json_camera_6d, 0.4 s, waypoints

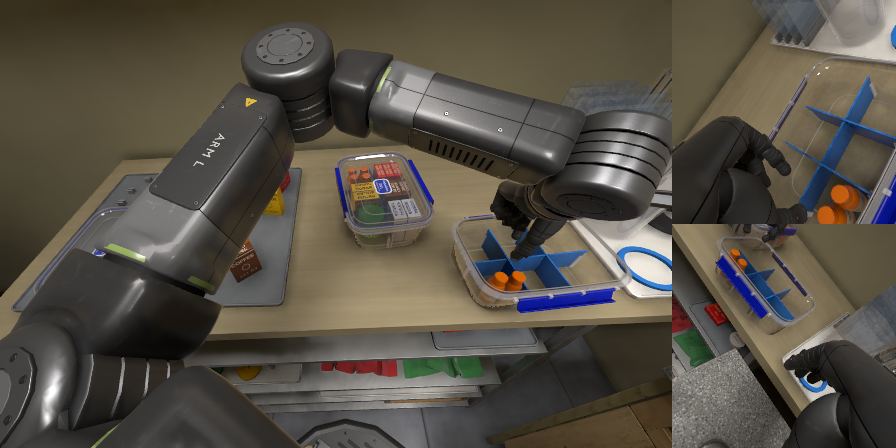R 580 157 249, 4 68 73, -44 -64 62, 96, tips 15 -12 123, 21 106 124, 4 106 125, -13 107 122, -28 104 102. L 284 28 432, 2 71 70, -40 65 -65, 18, tips 15 -24 125, 16 -69 126, 6 -43 74, -10 -40 66, -22 -39 60. Base. Head 34 43. Camera 1338, -5 -68 -73
{"right": {"position": [0.580, 0.157, 0.249], "rotation": [-0.895, 0.352, -0.273, -0.443, -0.643, 0.625], "gripper": 0.096, "thumb": [0.015, -0.012, 0.123], "index": [0.021, 0.106, 0.124], "middle": [0.004, 0.106, 0.125], "ring": [-0.013, 0.107, 0.122], "little": [-0.028, 0.104, 0.102]}, "left": {"position": [0.284, 0.028, 0.432], "rotation": [0.914, 0.273, -0.299, -0.404, 0.648, -0.645], "gripper": 0.018, "thumb": [0.015, -0.024, 0.125], "index": [0.016, -0.069, 0.126], "middle": [0.006, -0.043, 0.074], "ring": [-0.010, -0.040, 0.066], "little": [-0.022, -0.039, 0.060]}, "base": [0.000, 0.000, 0.000], "head": [0.585, 0.751]}

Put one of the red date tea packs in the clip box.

{"right": {"position": [0.579, 0.156, 0.250], "rotation": [-0.895, 0.352, -0.273, -0.443, -0.641, 0.627], "gripper": 0.096, "thumb": [0.015, -0.012, 0.123], "index": [0.021, 0.106, 0.124], "middle": [0.004, 0.106, 0.125], "ring": [-0.013, 0.107, 0.122], "little": [-0.028, 0.104, 0.102]}, "left": {"position": [0.155, -0.029, 0.478], "rotation": [0.712, 0.490, -0.504, -0.702, 0.516, -0.491], "gripper": 0.016, "thumb": [0.015, -0.025, 0.125], "index": [0.015, -0.069, 0.126], "middle": [0.006, -0.044, 0.074], "ring": [-0.010, -0.040, 0.066], "little": [-0.021, -0.039, 0.060]}, "base": [0.000, 0.000, 0.000], "head": [0.585, 0.750]}
